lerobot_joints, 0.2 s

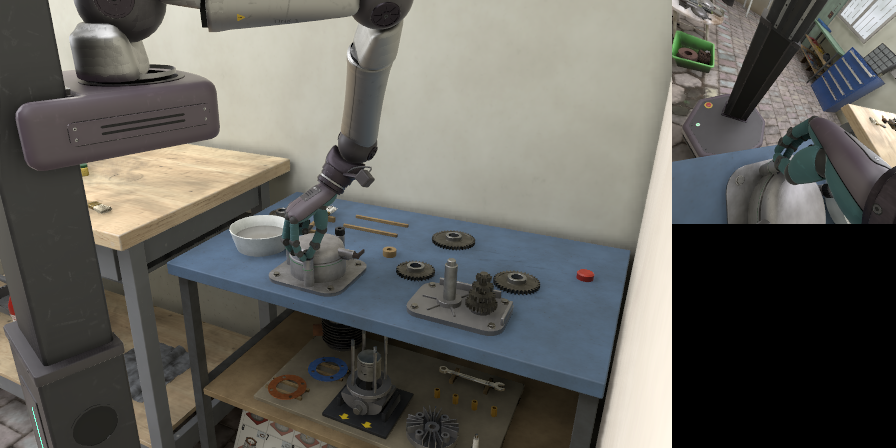R joints 30 90 38 87 137 -58 45, 373 26 85, -1 0 -100, -94 34 1, 0, tips 22 46 121, 24 60 126, 6 61 124, -10 40 64, -22 40 58. Torso joints 950. Base. Camera -254 -798 572, 60 70 -38, 76 -65 -1
{"j1.pos": 30.2, "j2.pos": 89.9, "j3.pos": 38.3, "j4.pos": 87.3, "j5.pos": 137.0, "j6.pos": -58.3, "j7.pos": 45.1, "grip.pos": 0, "thumb_x.pos": 22.4, "thumb_y.pos": 46.1, "thumb_z.pos": 120.8, "index_x.pos": 24.2, "index_y.pos": 60.2, "index_z.pos": 125.6, "middle_x.pos": 5.7, "middle_y.pos": 60.6, "middle_z.pos": 124.4, "ring_x.pos": -9.6, "ring_y.pos": 40.1, "ring_z.pos": 64.3, "little_x.pos": -21.7, "little_y.pos": 39.5, "little_z.pos": 58.4, "t1.pos": 950.1, "forward.pos": 0.0, "left.pos": 0.0, "turn_left.pos": 0.0}

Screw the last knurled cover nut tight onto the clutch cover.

{"j1.pos": 29.9, "j2.pos": 90.3, "j3.pos": 38.5, "j4.pos": 86.4, "j5.pos": 137.1, "j6.pos": -58.4, "j7.pos": 44.8, "grip.pos": 0, "thumb_x.pos": 16.2, "thumb_y.pos": 48.3, "thumb_z.pos": 120.3, "index_x.pos": 22.2, "index_y.pos": 51.1, "index_z.pos": 123.3, "middle_x.pos": 5.7, "middle_y.pos": 54.6, "middle_z.pos": 122.4, "ring_x.pos": -9.6, "ring_y.pos": 40.1, "ring_z.pos": 61.3, "little_x.pos": -21.3, "little_y.pos": 39.9, "little_z.pos": 55.5, "t1.pos": 949.8, "forward.pos": 0.2, "left.pos": 0.2, "turn_left.pos": 0.0}
